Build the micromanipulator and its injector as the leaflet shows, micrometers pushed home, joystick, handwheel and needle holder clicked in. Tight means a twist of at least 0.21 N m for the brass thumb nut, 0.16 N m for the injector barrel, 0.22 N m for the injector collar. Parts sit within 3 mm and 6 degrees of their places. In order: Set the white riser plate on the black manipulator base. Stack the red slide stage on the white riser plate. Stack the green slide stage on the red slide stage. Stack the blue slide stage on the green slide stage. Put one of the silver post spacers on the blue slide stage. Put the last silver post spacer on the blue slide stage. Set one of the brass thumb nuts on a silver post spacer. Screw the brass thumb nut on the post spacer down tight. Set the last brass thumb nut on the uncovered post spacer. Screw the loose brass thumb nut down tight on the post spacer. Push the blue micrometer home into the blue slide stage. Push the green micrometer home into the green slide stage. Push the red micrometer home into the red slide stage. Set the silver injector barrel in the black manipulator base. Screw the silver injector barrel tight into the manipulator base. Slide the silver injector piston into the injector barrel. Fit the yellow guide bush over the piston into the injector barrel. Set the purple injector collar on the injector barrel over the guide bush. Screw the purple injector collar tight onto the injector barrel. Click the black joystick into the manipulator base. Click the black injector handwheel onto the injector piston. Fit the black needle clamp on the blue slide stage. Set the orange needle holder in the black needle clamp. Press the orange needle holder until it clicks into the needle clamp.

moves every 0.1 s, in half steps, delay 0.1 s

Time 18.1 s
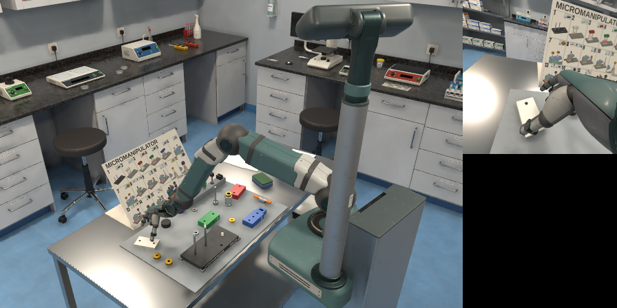C529 R415760567459588476450500587059t515496625i516597626m506544574e498643533

R501512503
R501506503
R499502502
hold
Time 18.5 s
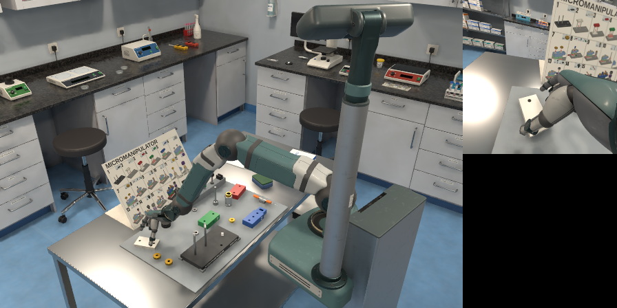C529 R415762567459588476450500587059t515496625i516597626m506544574e498645533

hold
hold
R503516499
R503534497
R503538499
